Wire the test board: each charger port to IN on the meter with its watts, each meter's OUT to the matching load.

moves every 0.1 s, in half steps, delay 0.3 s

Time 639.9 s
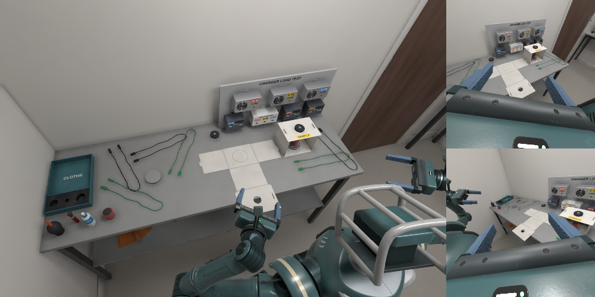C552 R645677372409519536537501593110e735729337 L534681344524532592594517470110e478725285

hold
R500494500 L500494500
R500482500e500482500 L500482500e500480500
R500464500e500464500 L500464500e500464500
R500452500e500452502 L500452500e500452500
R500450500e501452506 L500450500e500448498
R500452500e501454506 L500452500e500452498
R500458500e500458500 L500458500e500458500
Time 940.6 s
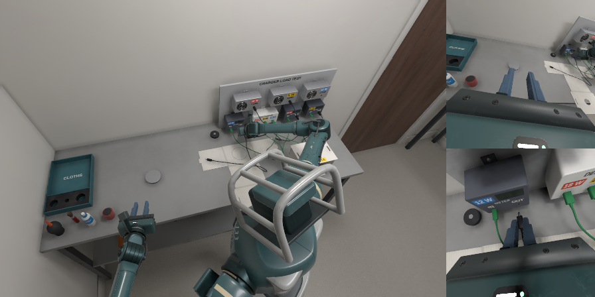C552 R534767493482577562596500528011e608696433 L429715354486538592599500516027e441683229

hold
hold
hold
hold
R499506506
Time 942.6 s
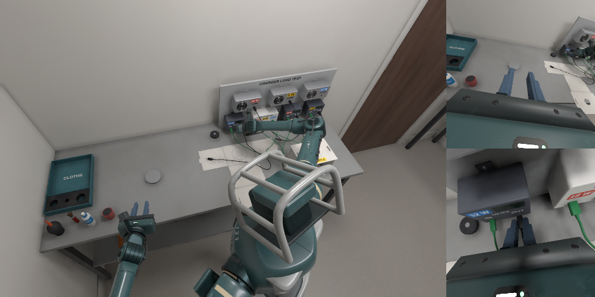C552 R532769500482577561596500528011e603696436 L429715353486538592599500516027e442684229

hold
hold
R496500511
R495500519
R493500526
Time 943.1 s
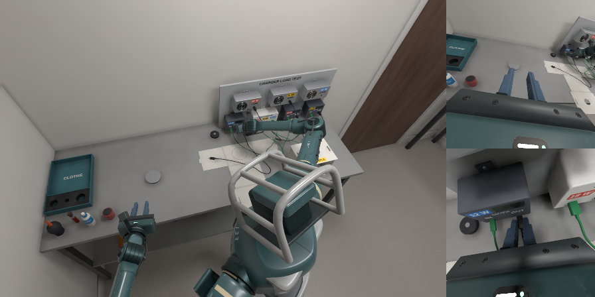C552 R532769500482577561596500528011e603696436 L429715353486538592599500515027e442684229

R493498528
R493498526
R494498523
R497500515
R499500504506500501510
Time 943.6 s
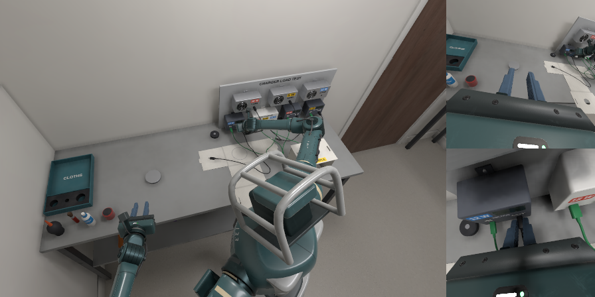C552 R532769501482578560596500528011e601696436 L430715353486537592599500515027e442684229

R498500502504500501508
hold
hold
R502498498
R506496489
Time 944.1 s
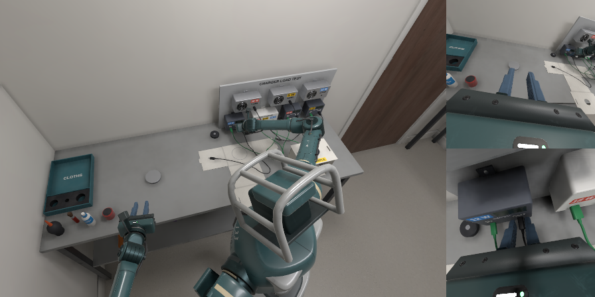C552 R532769502482577561596500528019e602696436 L429715354486538592599500516027e442684229

R508490478
R507488470
R507490472
R505494483
hold
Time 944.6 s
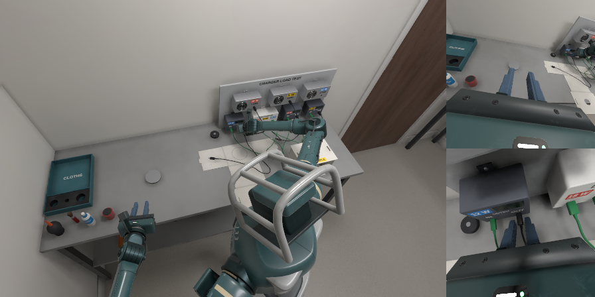C552 R533768498482577562596500528019e606696435 L429715354486538592599500515027e442684229

hold
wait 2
R498494500
R498484498500496500500
R495466493500490500500
R492448487500484500504
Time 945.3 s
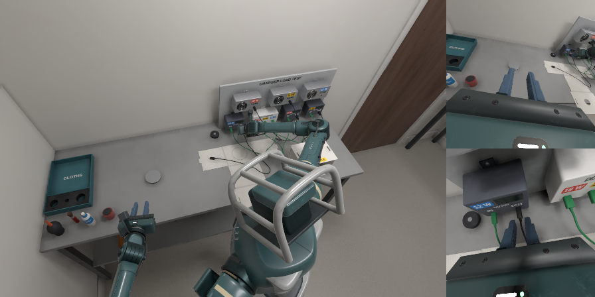C552 R534767495482577561596500528019e607697434 L429715354486538592599500515027e442684229

R485432483500476500500
R480426477500470500500
R474432470500468500500
R469444463500468500500
R459464453500466500500
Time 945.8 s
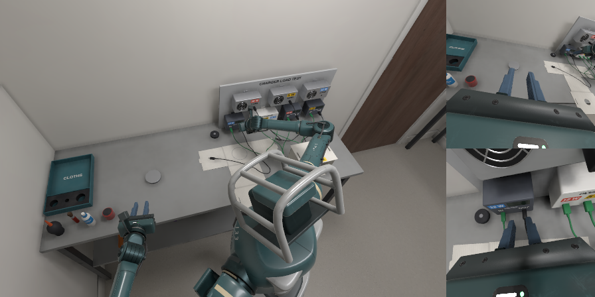C552 R531754492473577558591500542023e614697430 L429715354486538592599500515027e442684229

R451484442500466500500
R445496435498466500500
R442500431498466500500
R442500429500464500500
R442500429500464500500
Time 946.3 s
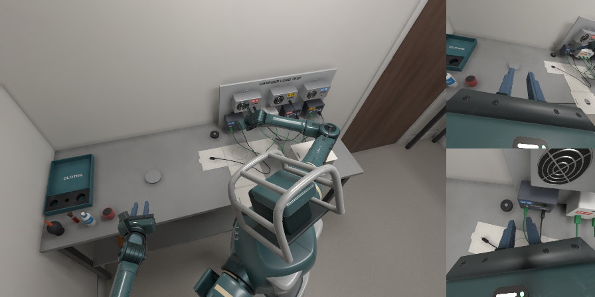C552 R521743480457576548574500567023e615697429 L429715354486538592599500516027e442684229

R442502431500464500500
R446508437500466500500
R456524447500464500500
R468542461498464500500e479494510
R482562479498466500500e483498507
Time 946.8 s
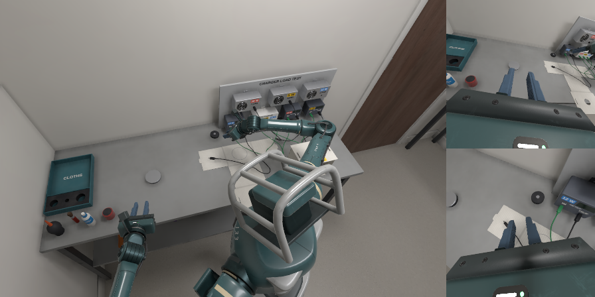C552 R506744461444576532548499587023e610696432 L429715354486538592599500516027e442684229

R492578489500466500500e485502509
R499582496500468500500e483506509
R502572500500470500500e480506512
R502554500500478500500e481506510
R500534500500486500500e487504506
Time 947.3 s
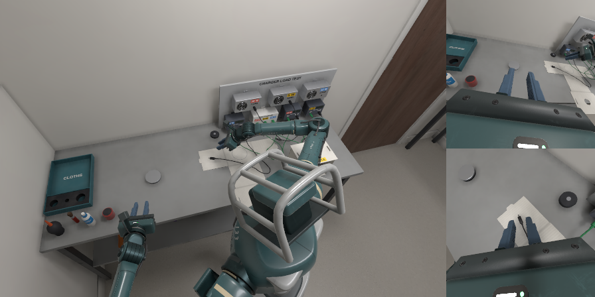C552 R500759454437577512519500598023e605696435 L429715354486538591599500516027e441683229

R500514500e493502503
Re500500500
hold
hold
hold
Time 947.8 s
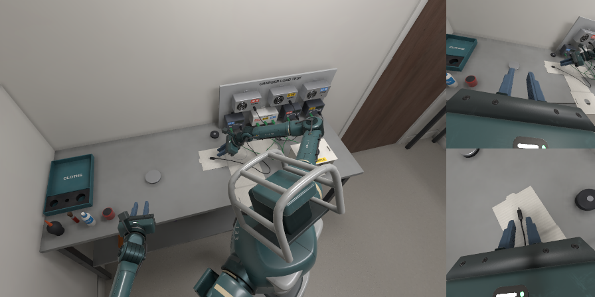C552 R500769454436577503505500600023e602696436 L429715354486538592599500516027e441683229

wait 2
R492510499
R481520497
R469532498
R465538498
R471538497
R482530499
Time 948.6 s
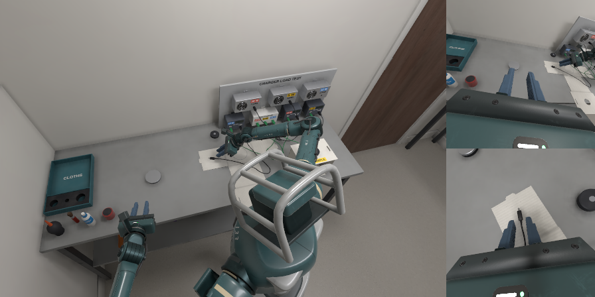C552 R497771454436577503505500600023e597697438 L429715354486538592599500516027e441683229

R492524499
R498520500
R500516500
R500510500
hold
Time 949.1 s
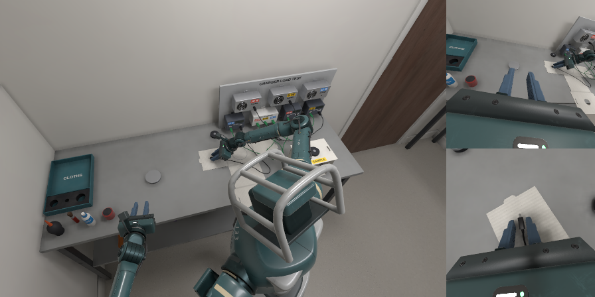C552 R492780453436577503505500600023e590699440 L429715354486538592599500516027e441683229

hold
R500510500500500498477
hold
hold
hold
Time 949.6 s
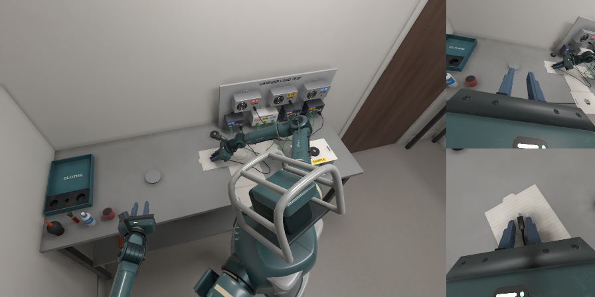C552 R492780453435576503505500600019e589699440 L429715353486538592599500516027e441683229

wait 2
R502502502
R502490502e504492499
R499466504500502498500e508480501
R493442503500506500500
R487426505500514500500
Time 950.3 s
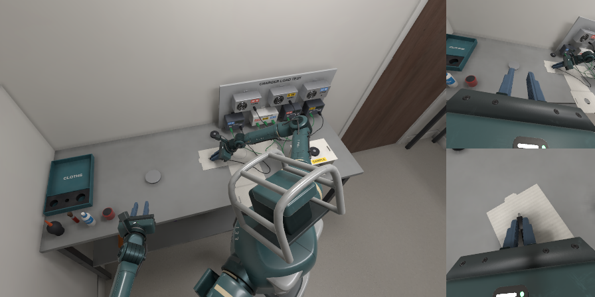C552 R492780453436577503505500600011e590699440 L429715354486538592599500516027e441683229

R481414508500520500500
R478408510500526500500
R474404513500530500500
R472404513500532500500
R470404512500532500500
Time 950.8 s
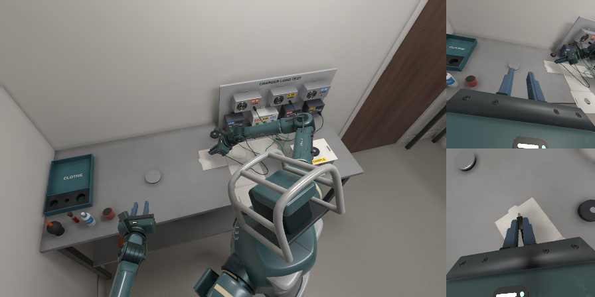C552 R489763455437577510516500599011e592693439 L429715354486538592599500516027e441683229

R472404511502532502500e470466504
R472402511502532502500e466458502
R474402511500532500500
R474406511500532500500
R476414511500530500500
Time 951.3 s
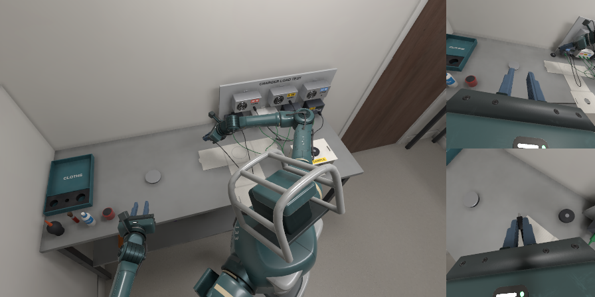C552 R481737458442576528544500590011e586685440 L429715354486538592599500516027e441683229

R479424510500524500500
R485444507500518500500
R491466504500512500500
R496484501
Re497490496
